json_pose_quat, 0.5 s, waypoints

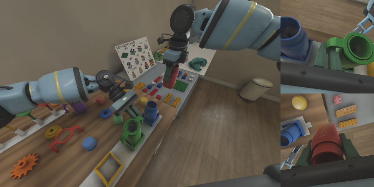R 564 -194 1052, 1 -2 -100, 69 -72 2, 54. L 414 -33 946, -53 -59 -60, -74 67 -1, 7. Base. Head -7 43. Camera 206 -10 1289, 73 -9 -68, -12 -99 0
{"right": {"position": [0.564, -0.194, 1.052], "rotation": [0.012, 0.927, 0.374, 0.003], "gripper": 0.054}, "left": {"position": [0.414, -0.033, 0.946], "rotation": [0.407, 0.360, -0.819, 0.184], "gripper": 0.007}, "base": [0.000, 0.000, 0.000], "head": [-0.117, 0.750]}

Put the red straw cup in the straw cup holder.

{"right": {"gripper": 0.049}, "left": {"position": [0.414, -0.033, 0.930], "gripper": 0.000}, "base": [0.000, 0.000, -0.001]}
